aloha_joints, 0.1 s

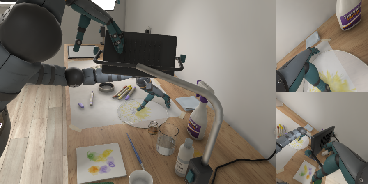R joints 136 5 -79 80 -83 103 -103, 377 65 1108, 0 0 -100, 100 0 0, 96, tips 15 -12 123, 21 106 124, 4 106 125, -13 107 122, -28 104 102. L joints 67 20 -39 41 36 -64 12, 660 235 750, -4 0 -100, -100 -5 4, 96, tips 15 31 112, 21 -123 112, 4 -125 113, -12 -125 110, -29 -120 89. Torso joints 572. Camera 298 -516 1292, 30 82 -48, 95 -30 8
[1.177, 0.346, -0.683, 0.724, 0.635, -1.119, 0.212, 1.00, 0.015, 0.031, 0.112, 0.021, -0.123, 0.112, 0.004, -0.125, 0.113, -0.012, -0.125, 0.110, -0.029, -0.120, 0.089, 2.377, 0.083, -1.372, 1.396, -1.449, 1.805, -1.798, 1.00, 0.015, -0.012, 0.123, 0.021, 0.106, 0.124, 0.004, 0.106, 0.125, -0.013, 0.107, 0.122, -0.028, 0.104, 0.102, 0.572]

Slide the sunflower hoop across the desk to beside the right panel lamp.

[1.136, 0.361, -0.682, 0.771, 0.628, -1.114, 0.234, 1.00, 0.015, 0.028, 0.113, 0.021, -0.120, 0.115, 0.004, -0.122, 0.116, -0.012, -0.122, 0.112, -0.028, -0.118, 0.091, 2.376, 0.082, -1.372, 1.395, -1.449, 1.805, -1.799, 1.00, 0.015, -0.012, 0.123, 0.021, 0.106, 0.124, 0.004, 0.106, 0.125, -0.013, 0.107, 0.122, -0.028, 0.104, 0.102, 0.572]
